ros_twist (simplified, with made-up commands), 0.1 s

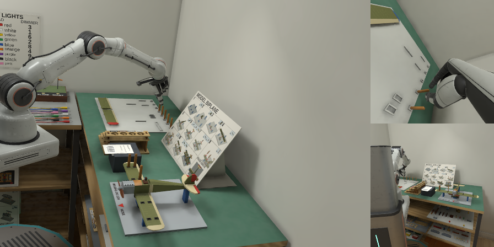R 923 52 80, 40 -14 -90, 50 86 9, 4, tips 22 48 177, 22 85 178, 9 62 105, -14 57 94, -30 55 85. Base. Camera -599 -1291 793, 74 56 -38, 64 -75 16

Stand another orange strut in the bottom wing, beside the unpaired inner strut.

twist: {linear: {x: -0.001, y: -0.007, z: -0.044}, angular: {x: 0.00, y: 0.00, z: 0.00}}
gripper: {position: 0.005}
thumb: {thumb_x: 0.000, thumb_y: 0.000, thumb_z: 0.000}
index: {index_x: 0.000, index_y: 0.000, index_z: 0.000}
middle: {middle_x: 0.000, middle_y: 0.000, middle_z: 0.000}
ring: {ring_x: 0.000, ring_y: 0.000, ring_z: 0.000}
little: {little_x: 0.000, little_y: 0.000, little_z: 0.000}
cmd_vel: {linear: {x: 0.000, y: 0.000}, angular: {z: 0.00}}
